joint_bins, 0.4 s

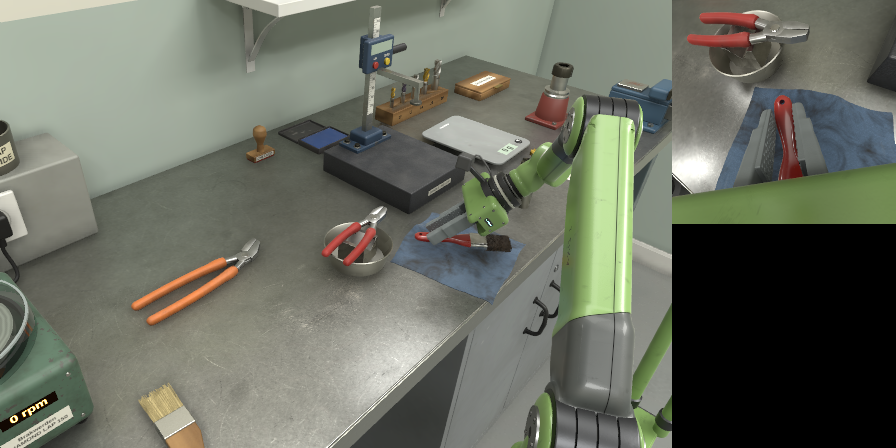R joints 61 54 78 28 82 28, 379 -331 34, 58 46 -67, 63 -78 0, 21. Camera -26 359 603, 55 -61 -58, -72 -69 4

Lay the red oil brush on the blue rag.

128 135 128 132 122 124 0
